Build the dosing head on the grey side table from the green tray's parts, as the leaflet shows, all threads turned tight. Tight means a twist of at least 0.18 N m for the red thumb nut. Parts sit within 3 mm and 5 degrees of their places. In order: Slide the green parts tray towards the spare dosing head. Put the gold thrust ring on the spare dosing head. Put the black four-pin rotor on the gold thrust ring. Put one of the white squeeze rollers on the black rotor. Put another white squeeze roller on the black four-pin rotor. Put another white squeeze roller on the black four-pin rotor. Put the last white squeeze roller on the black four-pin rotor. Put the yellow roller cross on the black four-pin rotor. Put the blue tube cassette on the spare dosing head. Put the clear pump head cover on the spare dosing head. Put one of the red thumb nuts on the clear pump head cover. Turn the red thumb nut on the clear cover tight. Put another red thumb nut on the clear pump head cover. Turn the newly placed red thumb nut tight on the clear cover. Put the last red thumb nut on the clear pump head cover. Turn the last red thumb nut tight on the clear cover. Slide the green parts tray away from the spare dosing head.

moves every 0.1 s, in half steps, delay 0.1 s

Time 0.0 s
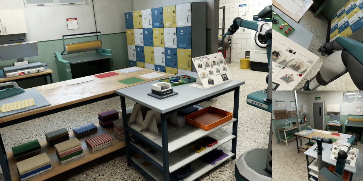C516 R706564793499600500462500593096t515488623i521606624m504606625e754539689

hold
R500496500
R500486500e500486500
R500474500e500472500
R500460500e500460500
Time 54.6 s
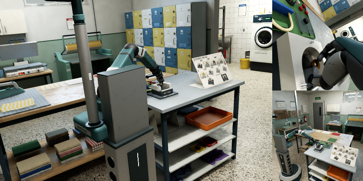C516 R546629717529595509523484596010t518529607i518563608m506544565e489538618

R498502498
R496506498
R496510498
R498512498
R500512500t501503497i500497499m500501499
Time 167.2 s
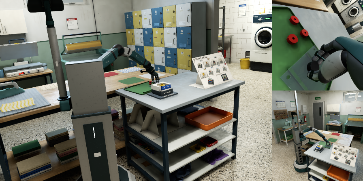C516 R536642782509599493561500579026t515525625i524565625m507567626e460547708

Rt500507499i500499500m500496499
Rt501517496i499496499m499491498
Rt502522494i499493498m499490497
R498492500t502519494i499492497
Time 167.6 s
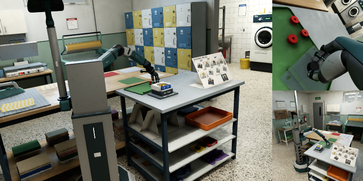C516 R536642782509599493561500579023t515527624i524565625m506566625e460547708

R496476500t502519494i499491497m500490496
R480462504500498500500m500489496
R456458506500494500500t501518495
R430460510500492500500t501520494i498491497
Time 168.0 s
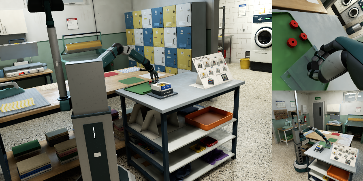C516 R533637783509599493561500580022t516528624i524564625m506566625e458544707

R410464511500488500500t502523493i498489497m499488496
R398466509500486500500t502525491i498488496m499486494
R392470507500486500500t502526491
R392472505500486502500
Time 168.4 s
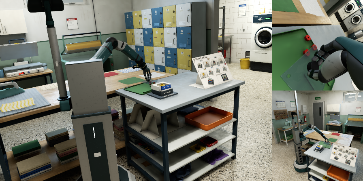C516 R515630784511599494554499584022t516528624i524564625m506565625e449532705

R392472501498486502500
R392472497498486502500
R390470493500484500500
R390470489500484500500
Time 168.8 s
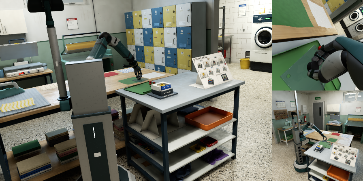C516 R493624784511599495545500590022t515528624i524564625m506565625e437521701

R392470485500484502500
R394470481498486502500
R396470477498486502500
R402472475500486502500
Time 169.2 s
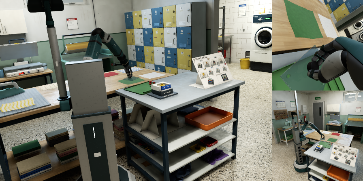C516 R471618780512599496534500594022t515528624i524564625m506565625e426512694

R412474475500486500500
R428478476498488500500
R442482480498490502500
R462490486
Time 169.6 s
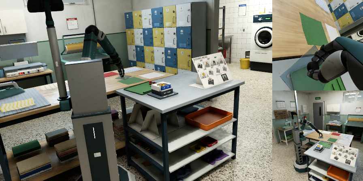C516 R454613774512599497526500597022t515528624i524564625m506565625e417506685

R480494494
hold
hold
hold
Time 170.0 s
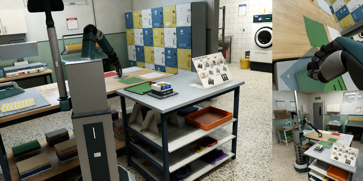C516 R451612773511599497524500597022t515528624i524564625m506565625e415504682

B497500496
B487500485
B474501468
R504498494 B460502451
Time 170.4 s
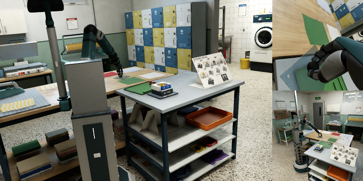C516 R454612769511599496526501596022t516528624i524564625m506565625e416504680

B450503438
R502498498t501526491i498488496m500486494 B442504431
B440504428
R500498498 B441504430
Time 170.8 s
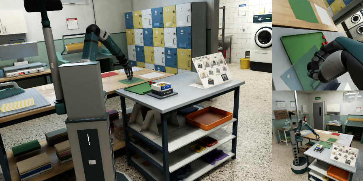C516 R479612737510599495544500590022t515528624i524564625m506565625e424504659

B445504435
B452503444
B463502457
R500500502 B477501474
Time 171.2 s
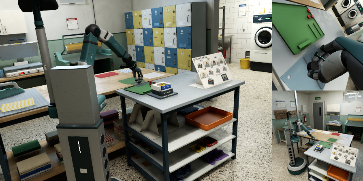C516 R497612700509599493559500581022t515528624i524564625m507565625e429504632

B492501488
R500502506 B507500489
B523500475
R502502502 B537499456
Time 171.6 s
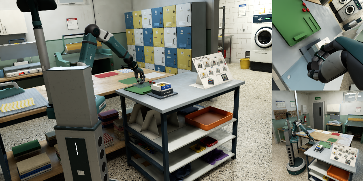C516 R501612694509599493563500578022t515528624i524564625m507565625e430504626

R504502500 B549498441
B557497431
B561496427
R502500500 B561496426
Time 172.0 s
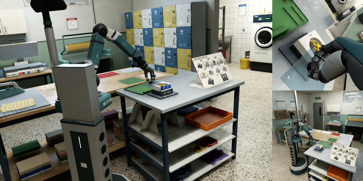C516 R523612696508599491575500566022t515528624i524564625m507565625e440504640

B558496431
B551497441
B540498454
B526499470
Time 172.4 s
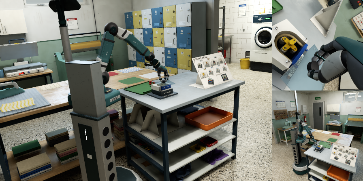C516 R549612694506599490586500551022t515528624i524564625m507565625e457504654

R496496498 B511499487
hold
hold
hold
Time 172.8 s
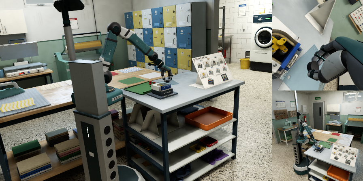C516 R553612693505599490588500548022t515528624i524564625m507565625e462504658

hold
hold
hold
R500500500
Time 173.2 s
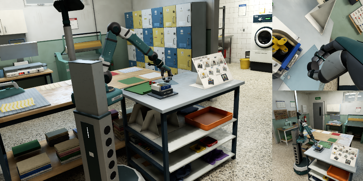C516 R553612693505599490588500548022t515528624i524564625m507565625e462504658

hold
hold
hold
R500500502504506504500 B500500500
R500500504506512510500
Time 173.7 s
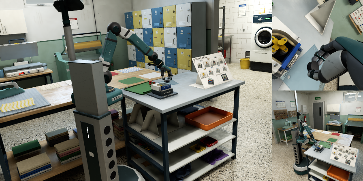C516 R553612693505599490588500548022t515528624i524564625m507565625e462504658

R502500504510520516500
R502500506514528520500
R502500508516538524500
R500500510518544528500
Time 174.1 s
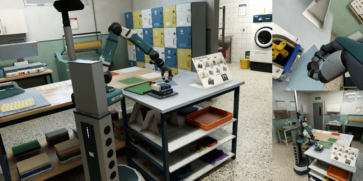C516 R553612695494600496593506536022t515528624i524564625m507565625e464505659

R500500510516546530500
R500502510514548530500
R502502510512550530500
R500502510512552528500
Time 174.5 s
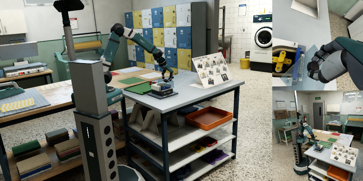C516 R552612697475596513597524506022t515528624i524564625m507565625e468507660

R498502510510552528500
R496502510506552528500
R498502510504552528500
R496502512502554526500
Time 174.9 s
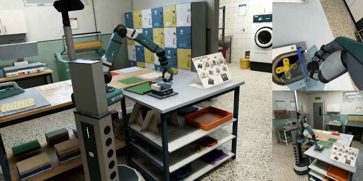C516 R551613700465588531586544473022t515528624i524564625m507565625e472509662

R496502512500554526500t503526491m499485493
R494502512498554524500
R494502514494554524500
R494500514492554524500
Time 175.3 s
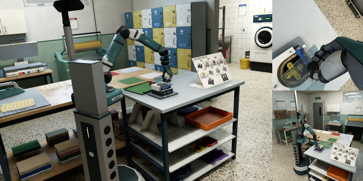C516 R550613703464581545560558444022t515528624i524564625m506565625e477512665

R494500514488554522500
R494502514486554522500
R492502516484554520500
R492500516480554518500
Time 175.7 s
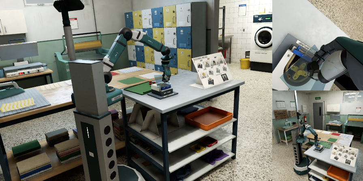C516 R549613707470580553524560423022t515528624i524564625m506565625e481515668

R492498516478554518500
R492498516474552518500
R492500518472550516500
R492500518470550514500
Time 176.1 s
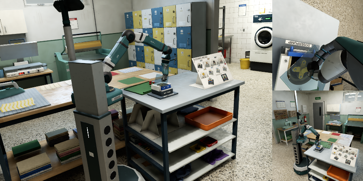C516 R548613710480584550484547413022t515528624i524564625m506565625e485520673

R494500518468548512500
R494500518466546510500
R494502518464544508500
R494502518464540506500
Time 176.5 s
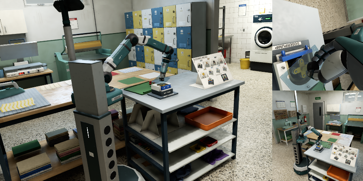C516 R546613714487593535451525416022t515528624i524564625m506565625e491528680

R494504514468532504500
R496506510474526502500
R498510506482518502500
R500514504488510500500
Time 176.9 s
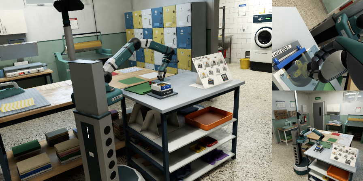C516 R545615716490598516431505428022t515528624i524564625m506565625e495536686

R500512502494504500500
hold
R500500498500500500500
hold
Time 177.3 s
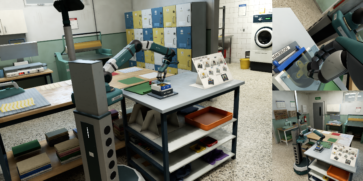C516 R545617717491599511427501431022t515528624i524564625m506565625e496539687

hold
hold
R500502500
R500506500
R502510500
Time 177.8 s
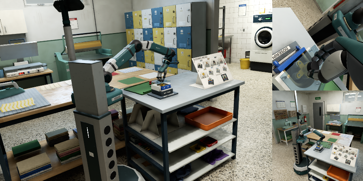C516 R545617717491599511427501431022t515528624i524564625m506565625e496539687

R502512500
R500512498
R500510498
R500510500
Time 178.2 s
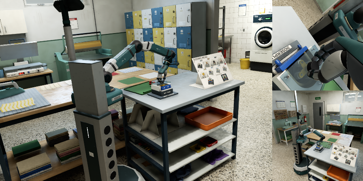C516 R545620717490599511427500431022t515528624i524564625m506565625e497540688

R502512500
R500512500
hold
hold
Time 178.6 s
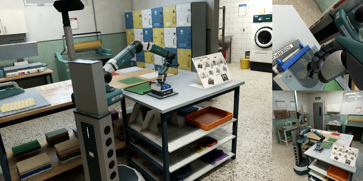C516 R545622717491599511427501431022t515528624i524564625m506565625e497541688

hold
Rt501514496i499494498m500492497
Rt499500500i500499500m500499500
Rt500498500i500502500m500502500
Rt500497500i500504500m500504500
Rt500494500i500508500m500507500
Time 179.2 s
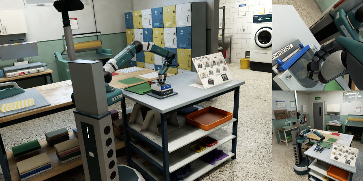C516 R545622717491599511427501431026t515525625i524565625m506566625e497541688

Ri500507500m500507500
Rt500497500i500504500m500503500
hold
Rt500501499
Rt500501500
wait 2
R500484500t500503500m500499500
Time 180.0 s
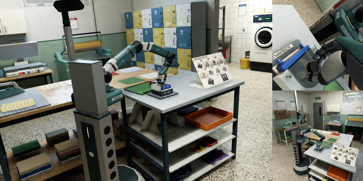C516 R545622717491599511427501431036t515521624i524572625m506572625e497541688

R500466502502496500500t501510498i499496500m500496499
R502458512510486500500t500504499i500499500m500499500
R504462524520474500500t501510498i499496499m500495499
R506476536528464498500t499496501i500500501m500501501
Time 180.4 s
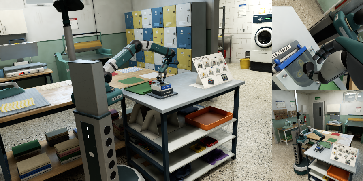C516 R545616718490599514430503429028t516527623i523570625m506570625e496539687

R506492544532456498500i500501501
R506504546534452498500m500502501
R506510548532450496500
R504512548532448496500t500499500
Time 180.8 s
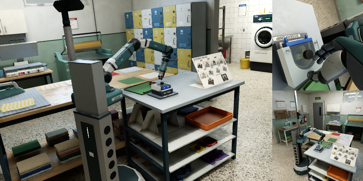C516 R546614727484594530454520413031t515524624i523570626m506570625e493536688

R504512550530448496500
R504512550528448494500
R504512550528446492500
R500510550526446492500
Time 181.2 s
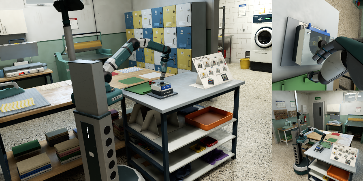C516 R547616738473587542489540409032t515524624i523571626m506570625e491536690

R500512552524446492500
R500514552522444492500
R498512552522444490500
R496510552520446488500
